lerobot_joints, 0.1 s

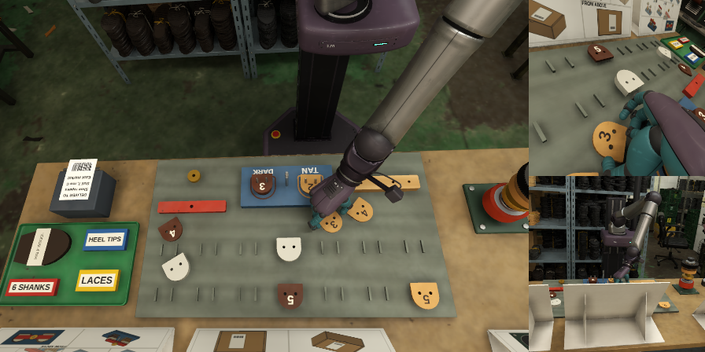R joints -32 60 -31 111 56 -10 27, 542 -40 876, 19 10 -98, 48 -88 0, 38, tips 15 11 114, 15 83 114, 6 44 75, -10 41 66, -21 39 60. Torso joints 788. Base. Camera 743 -155 1634, -39 -6 -92, 0 100 -7
{"j1.pos": -31.6, "j2.pos": 59.7, "j3.pos": -31.3, "j4.pos": 111.1, "j5.pos": 56.4, "j6.pos": -9.5, "j7.pos": 27.4, "grip.pos": 39, "thumb_x.pos": 14.9, "thumb_y.pos": 10.5, "thumb_z.pos": 113.7, "index_x.pos": 15.1, "index_y.pos": 83.1, "index_z.pos": 114.3, "middle_x.pos": 6.3, "middle_y.pos": 43.6, "middle_z.pos": 74.6, "ring_x.pos": -10.3, "ring_y.pos": 40.6, "ring_z.pos": 65.7, "little_x.pos": -21.2, "little_y.pos": 38.9, "little_z.pos": 59.6, "t1.pos": 788.4, "forward.pos": 0.0, "left.pos": 0.0, "turn_left.pos": 0.0}

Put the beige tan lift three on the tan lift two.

{"j1.pos": -30.1, "j2.pos": 60.9, "j3.pos": -29.2, "j4.pos": 110.4, "j5.pos": 55.6, "j6.pos": -11.3, "j7.pos": 28.1, "grip.pos": 40, "thumb_x.pos": 14.9, "thumb_y.pos": 10.4, "thumb_z.pos": 113.7, "index_x.pos": 15.1, "index_y.pos": 83.3, "index_z.pos": 114.3, "middle_x.pos": 6.3, "middle_y.pos": 43.6, "middle_z.pos": 74.7, "ring_x.pos": -10.4, "ring_y.pos": 40.6, "ring_z.pos": 65.8, "little_x.pos": -20.9, "little_y.pos": 39.0, "little_z.pos": 59.7, "t1.pos": 788.5, "forward.pos": 0.2, "left.pos": -0.2, "turn_left.pos": 0.0}
